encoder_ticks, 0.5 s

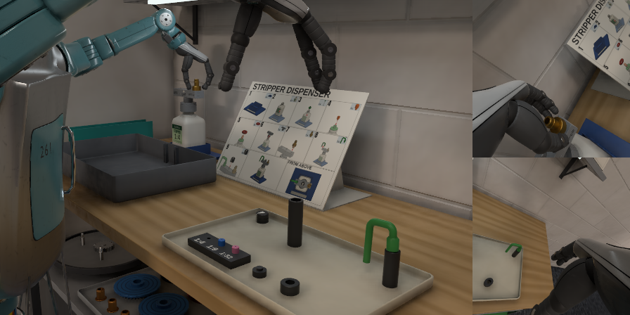R joints 121 61 -74 112 83 -94 50, 502 -281 334, 0 0 -100, 100 0 0, 96, tips 15 -12 123, 21 106 124, 4 106 125. L joints 126 92 -89 68 87 -77 -14, 426 692 245, 0 1 -100, -98 -21 0, 36, tips 16 -21 125, 24 -72 126, 6 -72 126. Torso joints 233. Base. Camera 396 -870 381, 10 97 -23, 100 -10 1
3422,2740,1210,3327,2989,976,2618,96,15,-12,123,21,106,124,4,106,125,3478,3100,1033,2824,3043,1171,1893,36,16,-21,125,24,-72,126,6,-72,126,233,0,0,2048

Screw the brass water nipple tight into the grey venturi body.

3422,2740,1210,3327,2989,977,2618,96,15,-12,123,21,106,124,4,106,125,3475,3102,1034,2825,3045,1172,1889,17,15,-31,125,24,-61,126,6,-62,126,233,0,0,2048
